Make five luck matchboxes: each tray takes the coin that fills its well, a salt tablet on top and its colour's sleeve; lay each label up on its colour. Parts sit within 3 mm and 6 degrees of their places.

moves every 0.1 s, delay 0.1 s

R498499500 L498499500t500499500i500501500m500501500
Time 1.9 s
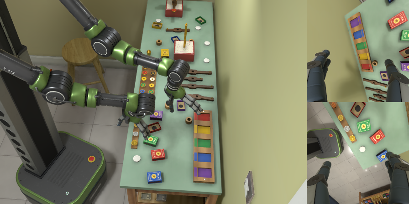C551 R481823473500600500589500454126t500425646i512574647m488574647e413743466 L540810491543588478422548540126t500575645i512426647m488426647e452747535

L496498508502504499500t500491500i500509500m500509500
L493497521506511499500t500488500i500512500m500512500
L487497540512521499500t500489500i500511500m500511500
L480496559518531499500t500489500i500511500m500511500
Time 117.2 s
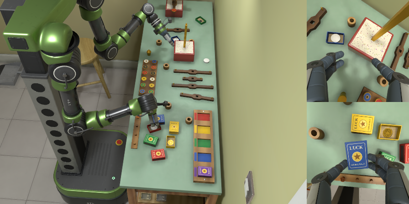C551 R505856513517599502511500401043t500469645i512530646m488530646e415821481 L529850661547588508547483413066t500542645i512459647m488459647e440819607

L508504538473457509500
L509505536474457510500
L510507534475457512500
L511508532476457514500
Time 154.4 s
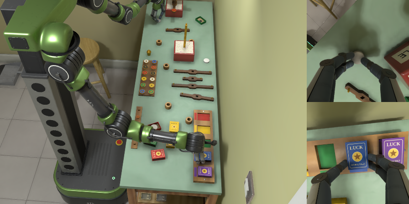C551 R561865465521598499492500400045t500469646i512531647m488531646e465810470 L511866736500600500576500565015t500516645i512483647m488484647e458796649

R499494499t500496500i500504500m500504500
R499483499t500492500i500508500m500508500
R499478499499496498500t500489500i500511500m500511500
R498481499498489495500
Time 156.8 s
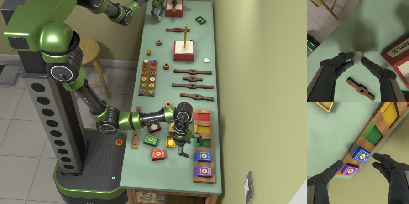C551 R548853466542591500564471571071t500455646i512543647m488543646e451816481 L511862736500600500576500565015t500516645i512483647m488484647e458797648

R452511504486457526500
R448513505489457528500
R446514505493457528500
R445516505496458529500
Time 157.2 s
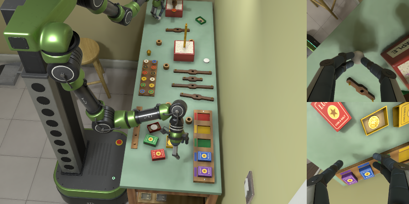C551 R533856468515599499529497596071t500455646i512543647m488543646e444818483 L511862736500600500576500565015t500516645i512483647m488484647e458797648

R449515504499463526500
R457513503500471522500
R470509502501480515500
R483505501501489509500
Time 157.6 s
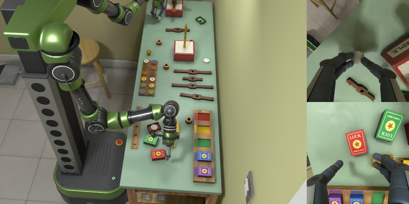C551 R516861469486599497489501599071t500455646i512543647m488543646e436820483 L511862736500600500576500565015t500516645i512483647m488484647e458796648

hold
hold
R498500499
hold
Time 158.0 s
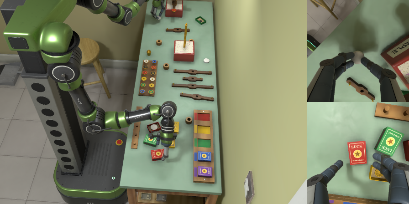C551 R514862470483598497484500599071t500455646i512543647m488543646e436820483 L511862736500600500576500565015t500516645i512483647m488484647e458796648

hold
R499500499
hold
R499501499
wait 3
R499509499t500504500i500496500m500496500
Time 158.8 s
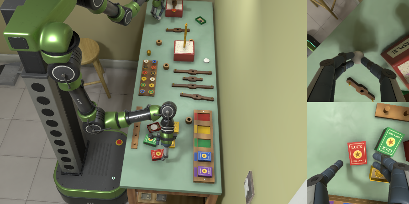C551 R514862470483598497485500599071t500455646i512543647m488543646e436820483 L511862736500600500576500565015t500516645i512483647m488484647e458796648

R499517499t500505500i500495500m500495500
R499520499i500495500m500495500
R500516499t500505500i500495500m500495500
R499510500t500505500i500495500m500495500
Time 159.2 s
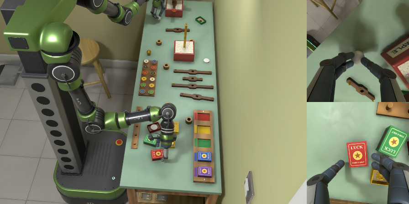C551 R514867469482598497485500599062t500460646i512539647m488539646e435820483 L511862736500600500576500565015t500516645i512483647m488484647e458796648

Rt500505500i500495500m500495500
R499502500t500505500i500495500m500495500
Rt500505500i500495500m500495500
Rt500505500i500495500m500495500
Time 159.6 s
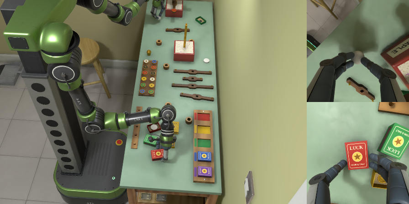C551 R514869470483598497485500599050t500466646i512533647m488533646e435820483 L511862736500600500576500565015t500516645i512483647m488484647e458796648

Rt500505500i500495500m500495500
Rt500501500i500495500m500495500
Rt500503499i500498500m500498500
R499497499t500507498i500496499m500496499 L499498497
R499487499t500512497i500494498m500494498 L500493486500503500500
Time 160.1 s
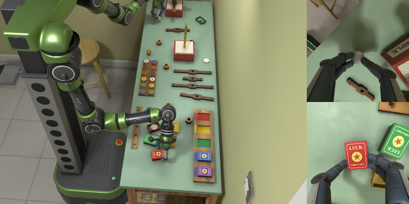C551 R514869470483598497485500599045t500468645i512530647m488530647e435820483 L511862736500600500576500565015t500516645i512483647m488484647e458797648

R498476498i500493498 L501488470500508500500
R490472496i500492499m500492499 L503485447500514500500
R478475493i500492499m500492499 L503485427500520500500
R460482488 L504489413500523500500
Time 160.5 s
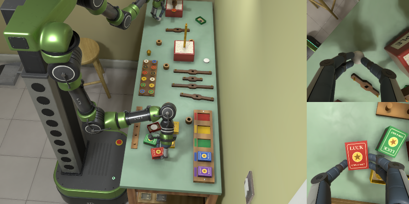C551 R512861469483599497485500599043t500470645i512530647m488530647e433820483 L512859723500600500583500556015t500516645i512483647m488484647e455805638

R444487484 L504492406500525500500
R436494482 L505495404500526500500
R435501482 L504497403499527500500
R445507485 L505498403499527500500
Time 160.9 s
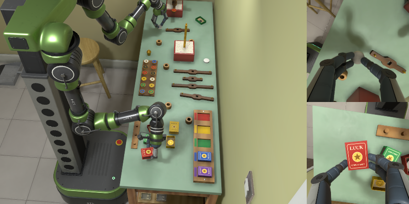C551 R497859465483599498485500599043t500470645i512530647m488530647e416821482 L514857698500600501594500535015t500516645i512483647m488484647e448815619

R458510489 L505499403499526500500
R475508493 L505499403499526500500
L505499403499526500500
L505499404499527500500
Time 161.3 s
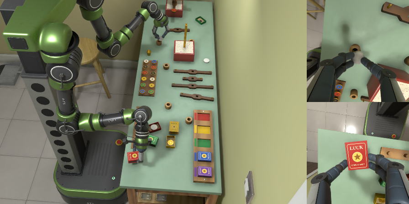C551 R484861461483598497485500599043t500470645i512530647m488530647e406820482 L515857669500600501600500508015t500516645i512483647m488484647e439820603

R498500499 L505499404499527500500
L505499404499527500500
L505499403499526500500
L505500403499526500500
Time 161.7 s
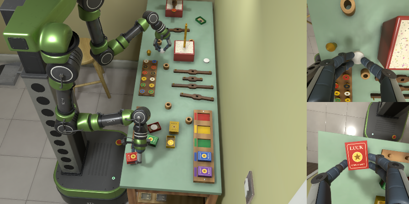C551 R484861461483598497485500599043t500470645i512530647m488530647e405820482 L517857639500600501598500479015t500516645i512483647m488484647e430821593

L505500403499526500500
L505500404499526500500
L505499404499526500500
L505499404498527500500
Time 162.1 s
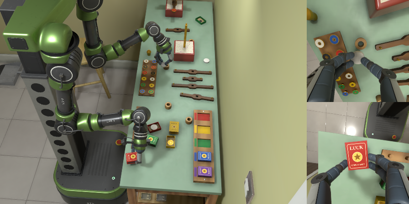C551 R484861461483598497485500599043t500470645i512530647m488530647e405820482 L519857609500600502588501453015t500516645i512483647m488484647e423821591

L505499403498527500500
L505500403498527499500
L505500403499526499500
L505500403499526500500
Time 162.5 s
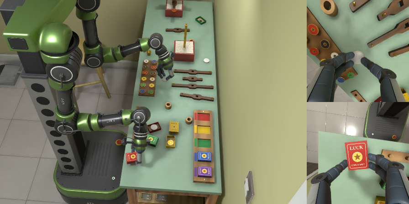C551 R484861461483598497485500599043t500470645i512530647m488530647e405820482 L521856576500600501569501427015t500516645i512483647m488484647e425821592

L505499403499526500500
L505499402499526500500
L505499402498526500500
L505499402498526500500
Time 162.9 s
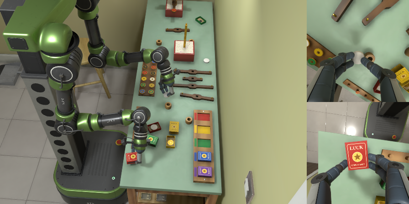C551 R484861461483598497485500599043t500470645i512530647m488530647e405820482 L522856550500600501549501413015t500516645i512483647m488484647e435821590

L505499402499527500500
L505500402499527500500
L505501403499526500500
L505504406499525500500
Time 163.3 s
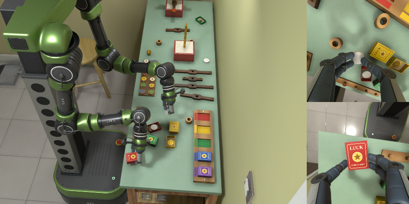C551 R484861461483598497485500599043t500470645i512530647m488530647e405820482 L524857520500600501523501403015t500516645i512483647m488484647e449818579

L504508412499524500500
L503511427499520500500
L502512444499515500500
L501508466499509500500
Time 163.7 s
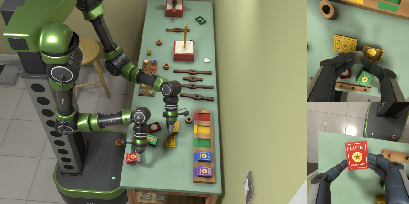C551 R484862461483598497485500599043t500470645i512530647m488530647e405820482 L525859495500600501499501400015t500516645i512484647m488484647e460812565

L500504482
hold
hold
hold
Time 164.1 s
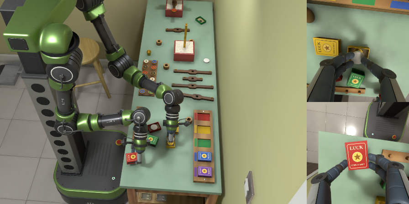C551 R484862461483598498485500599043t500470645i512530647m488530647e405820482 L526861488500600501493501400015t500516645i512484647m488484647e462810562

L500499501499500500500
hold
hold
hold
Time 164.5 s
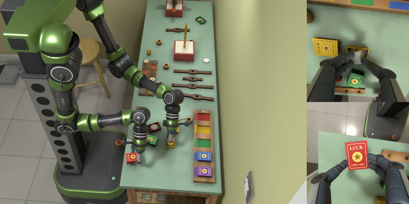C551 R484862461483598498485500599043t500470645i512530647m488530647e405820482 L526861488500600500493500400015t500516645i512484647m488484647e462810563

hold
R499499502t500509499i500491498 L499500501
L499500502
hold
hold
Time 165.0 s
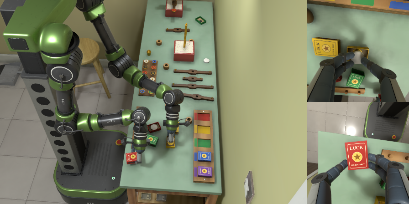C551 R484861461483598498485500599043t500469646i512530647m488530647e405820482 L526861488500600500493500400015t500516645i512484647m488484647e462810563

hold
hold
L499508501
L499516501
L499519501
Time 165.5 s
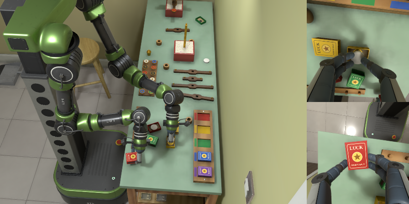C551 R484861461483598498485500599043t500469646i512530647m488530647e405820482 L526863488500600500493500400015t500516645i512484647m488484647e462810563

L499516501
hold
hold
hold
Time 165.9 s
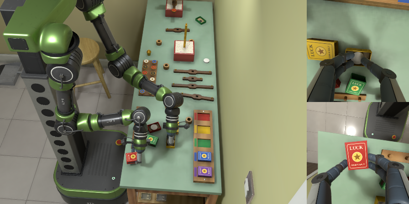C551 R484861461483598498485500599043t500469646i512530647m488530647e405820482 L526867488500600500493500400015t500516645i512484647m488484647e462810563

R499499501
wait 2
L499500501500499500500t500492496i500508497m500508497
L499500501500498500500t500497498i500504498m500504498
Lt500503500i500499500m500499500
L499498500t500504500i500497500m500497500
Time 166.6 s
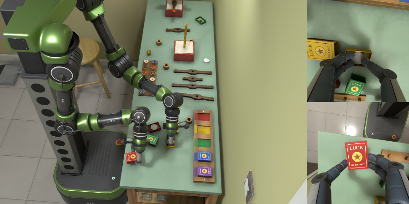C551 R484861461483598498485500599043t500469646i512530647m488530647e405820482 L526868489500600500494500400015t500517645i512484646m488484646e462810563

L499490500500501500500t500504500
L499483500500502499500
L500483501
hold
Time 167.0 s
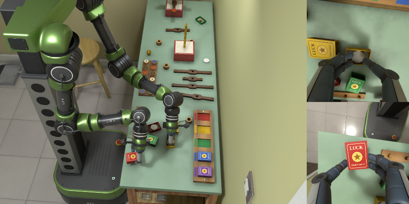C551 R484861461483598498485500599043t500469646i512530647m488530647e405820482 L526864488500600500493500400022t500520645i512481647m488481647e462810563

hold
hold
hold
L494494508499496502500t500505501i500495500m500495500
L487490517498491505500t500513501i500487500m500487500
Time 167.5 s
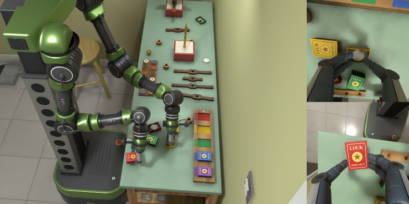C551 R484861461483598498485500599043t500469646i512530647m488530647e405820482 L526863489500600500493500400022t500520645i512481647m488481647e462810563

L477487532497484509500t500521500i500479500m500479500
L470488544497478513500i500482500m500482500
L465494551497474515500
L465501551498473515500
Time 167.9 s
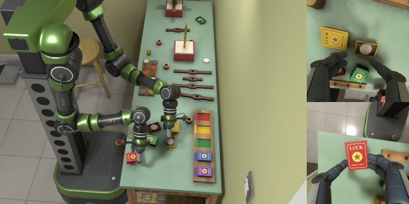C551 R483861461483598498485500599043t500469646i512530647m488530647e405820482 L518859500489599496514497401063t500541645i512461647m488461647e454816573

L470507543499477513500
L477509532500483510500
L485507520500490507500
hold
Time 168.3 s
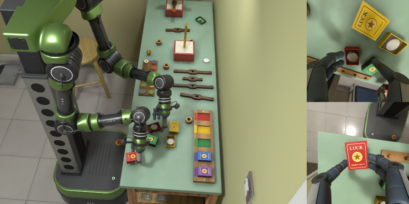C551 R483861461483598498485500599043t500469646i512530647m488530647e405820482 L510861511479597491534499406065t500542645i512459647m488459647e445819581

L497501504
hold
hold
L499511501t500496500i500504500m500504500
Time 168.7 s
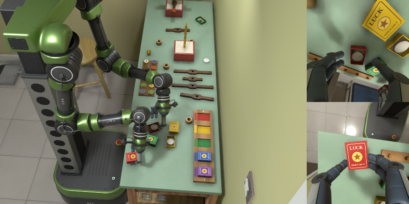C551 R484861461483598498485500599043t500469646i512530647m488530647e405820482 L509862512477597491536500407066t500542645i512459647m488459647e444819582

L499520501t500495500i500505500m500505500
L499524501t500495500
L499519500t500495500i500505500m500505500
L499512500t500495500i500505500m500505500
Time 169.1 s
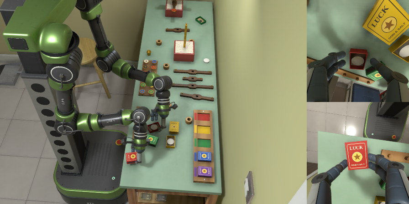C551 R484861461483598498485500599043t500469646i512530647m488530647e405820482 L509868512477597491536500407056t500537645i512464647m488464647e444819582

Lt500495500i500505500m500505500
Lt500495500i500505500m500505500
Lt500495500i500506500m500505500
Lt500495500i500506500m500505500
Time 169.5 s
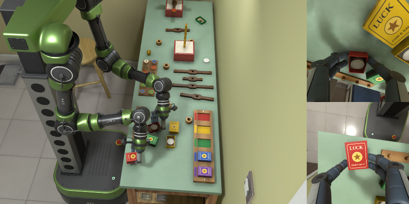C551 R484861461483598498485500599043t500469646i512530647m488530647e405820482 L509870512477597491536500407043t500530645i512470647m488470647e443819582

Lt500495500i500506500m500505500
Lt500501500i500501500m500505500
Lt500498499i500503499m500502499
R499498501500501499500 L500499501t500493498i500506498m500504498
R499495507499505494500 L500497501t500488497i500508498m500506498
R499490514498511488500 L500494501
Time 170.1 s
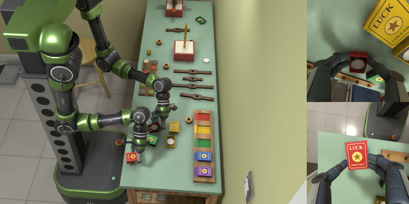C551 R484861461483599498485500599043t500469646i512530647m488530647e405820482 L509870512477597491536500407040t500529645i512473647m488473646e443819582

R499485523499519479500 L499491500t500490498m500507499
R498482531501527472500 L499489500
R499481535506532469500 L499487500t500491498i500508498
R499482535510536469500 L499486500
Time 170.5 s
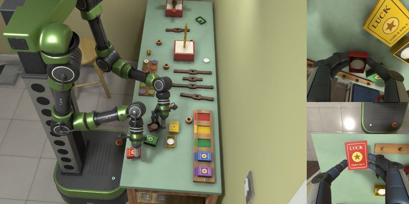C551 R484857469505600498506502600043t500469646i512530647m488530647e397818479 L509867512477597491536500407039t500528645i512473647m488472647e444819582

R501485533516537471500 L501486501
R502488532520538474500 L503487502
R503490530525538478500 L505488503
R503492529528538482500 L508489503
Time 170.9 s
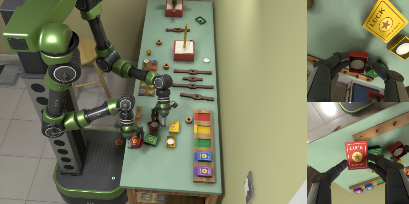C551 R485853479536593505541479589043t500469646i512530647m488530647e389815475 L509863513477597491536500407038t500528645i512473647m488472647e445819582

R504494527531538486500 L512490505
R506495526532538490500 L516489506
R507497524534538495500 L519489507500500501500
R509499523535537499500 L522489508
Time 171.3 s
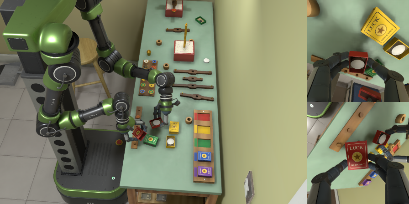C551 R488851488554583515565447554043t500469646i512530647m488530647e386814477 L513860514477597491536500407038t500528645i512473647m488472647e448818580

R510501522535537503500 L526490510
R512502521534537507500 L529491511
R513503520533537511500 L530492511
R514505519531537514500 L530494510
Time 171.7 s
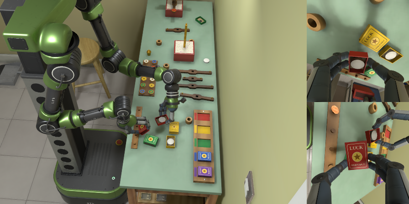C551 R491851495560577521579439502043t500469646i512530647m488530647e388815481 L522857517476597491536500407038t500528645i512473647m488472647e454817578

R515507518529537517500 L528496510
R516509517527537519500 L525499509
R517511517524538521500 L520500508
R518513517522539523500 L516501506
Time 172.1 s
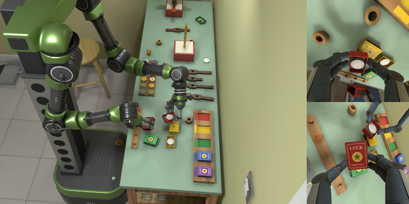C551 R496854500555581523579460453043t500469646i512530647m488530647e396818483 L530857520476597491536500407038t500528645i512473647m488472647e461814577

R518515517518539524500 L507502503
R518516516515537524500 L499503500
R515513513511531520500 L491502497
R511509510508524516500 L486500495
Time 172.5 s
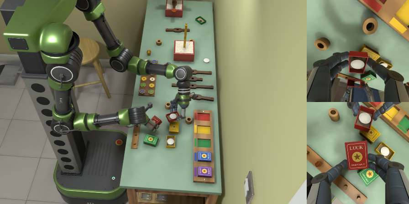C551 R502859505542589519558490419043t500469646i512530647m488530647e404820482 L533857520476597491536500407038t500528645i512473647m488472647e461814577

R506505506504515510500 L488499495
R503502504502508505500 L491499497
Ri500492498m500492498
hold
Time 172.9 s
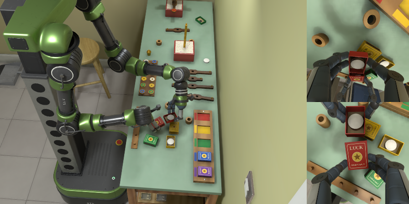C551 R504860507534592517544500410043t500469646i512530647m488530647e407820482 L530857519476597491536500407038t500528645i512473647m488472647e459815577

hold
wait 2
R499500500500500499500 L497500500500500501500
L495500500
L494501499
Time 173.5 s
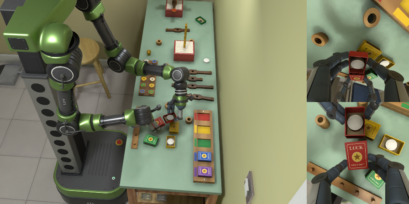C551 R504861507535592517544500410043t500469646i512530646m488530646e407820482 L529858519476597491536500407038t500528645i512473647m488472647e459815577

L494501498
L495501497
R499499501 L495501496
R499498501499500501500 L496501497
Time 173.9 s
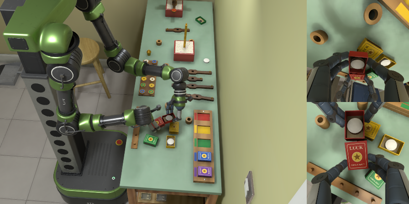C551 R504861507535592517544500410043t500469646i512530646m488530646e407820482 L528858518475597491536501407038t500528645i512473647m488472647e458815577

R499497502498502504500 L495501497
R500495503496504508500 L494500498
R501493504495505511500 L493499498
R502492504495505512500 L491499498
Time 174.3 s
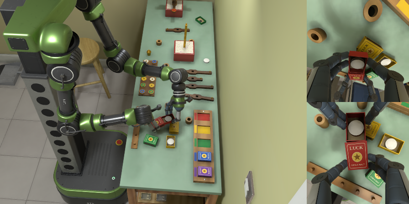C551 R504860508531594514542500409043t500469646i512530646m488530646e410820482 L527858517476597491536501407038t500528645i512473647m488472647e457815577

R502493504495504511500 L491499498
R502494504496504509500 L490499498
R501496503497503506500 L491499497
R502496502498502504500 L491499497
